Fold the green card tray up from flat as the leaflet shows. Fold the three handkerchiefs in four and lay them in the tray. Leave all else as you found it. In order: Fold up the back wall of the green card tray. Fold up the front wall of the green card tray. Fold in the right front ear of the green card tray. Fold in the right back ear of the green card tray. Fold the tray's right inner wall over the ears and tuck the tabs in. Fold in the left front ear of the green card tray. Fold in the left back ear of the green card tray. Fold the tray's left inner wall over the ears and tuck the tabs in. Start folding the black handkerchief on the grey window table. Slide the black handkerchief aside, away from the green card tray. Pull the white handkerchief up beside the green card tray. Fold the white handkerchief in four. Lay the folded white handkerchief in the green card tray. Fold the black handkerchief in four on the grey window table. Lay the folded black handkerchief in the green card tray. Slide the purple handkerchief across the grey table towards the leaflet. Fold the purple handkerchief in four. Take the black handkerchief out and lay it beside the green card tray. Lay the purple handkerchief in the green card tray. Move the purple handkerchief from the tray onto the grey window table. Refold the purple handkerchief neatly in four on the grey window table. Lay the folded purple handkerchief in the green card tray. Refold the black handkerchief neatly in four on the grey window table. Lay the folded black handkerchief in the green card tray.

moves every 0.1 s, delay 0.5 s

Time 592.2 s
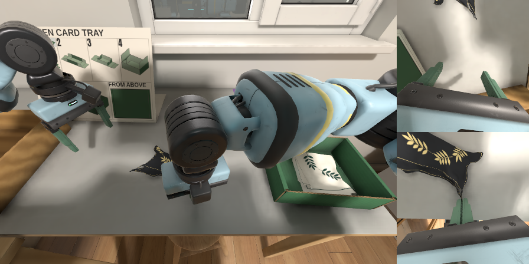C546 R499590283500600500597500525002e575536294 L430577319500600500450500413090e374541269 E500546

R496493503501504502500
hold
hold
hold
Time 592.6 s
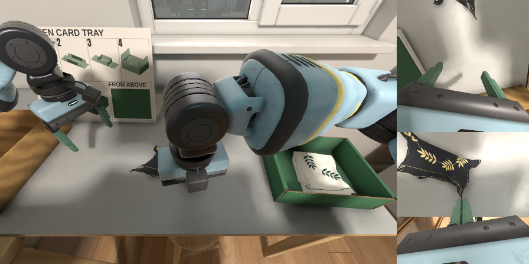C546 R496583286496600501598503518002e575533294 L430577319500600500450500413090e374541269 E500546

hold
hold
hold
hold
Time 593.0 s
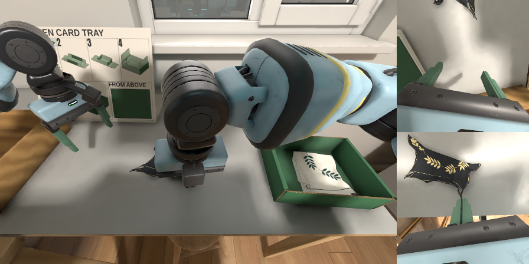C546 R495580287494600502599505514002e575532294 L430577319500600500450500413090e374541269 E500546

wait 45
R497497502500502501500
R494494504500505503500
R490491506500507504500
R488489508500509505500
R486489509500510505500
R485490509499510505500
R484492509499510505500e494495500
R483494509500510506500
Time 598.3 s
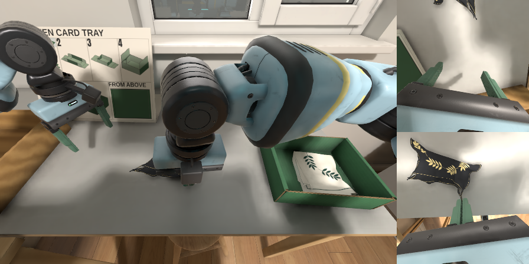C546 R494579288493600502599507512002e574531294 L430577319500600500450500413090e374541269 E500546

R483495509500510506500
R483497509499510506500
R482498509499510505500
R482500508499509505500
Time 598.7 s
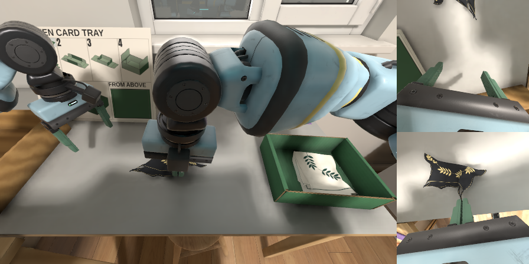C546 R488575292486599503599514496002e572530294 L430577319500600500450500413090e374541269 E500546

R482502507499509506500
R482504507498510506500
R482506507498510506500
R482507506498509506500
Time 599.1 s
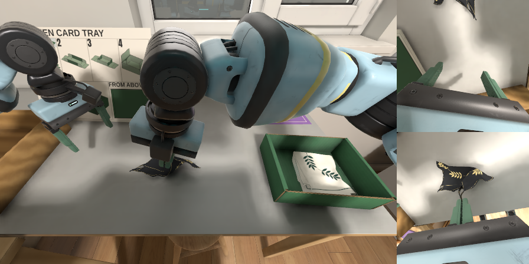C546 R481573296478597505596522481002e569530295 L430577319500600500450500413090e374541269 E500546

R486506505498507505500
R490504503499505503500
R495502502
R499501501500501501500
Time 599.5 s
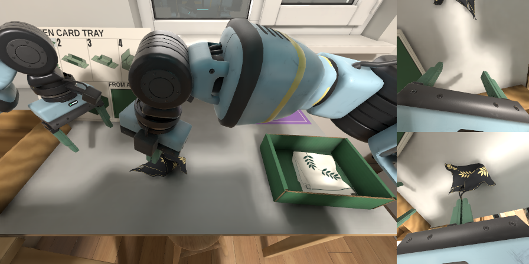C546 R473573299471596506590529467002e565532295 L430577319500600500450500413090e374541269 E500546

hold
hold
hold
hold
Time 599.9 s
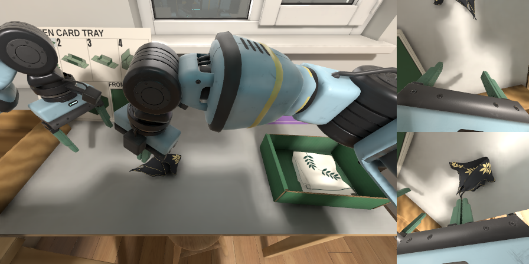C546 R467576301466594507584534457002e562535295 L430577319500600500450500413090e374541269 E500546

R500500500
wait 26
R497502500500502501500e499498500
R494505501499503502500e498500500
R491508502498505503500
R489510503498507504500
R488512502498506504500
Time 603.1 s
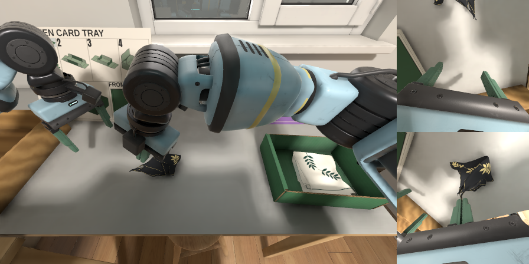C546 R466576302465593507583535456002e562536295 L430577319500600500450500413090e374541269 E500546

R488512502499504503500
R490513501
R491515501
R491515500
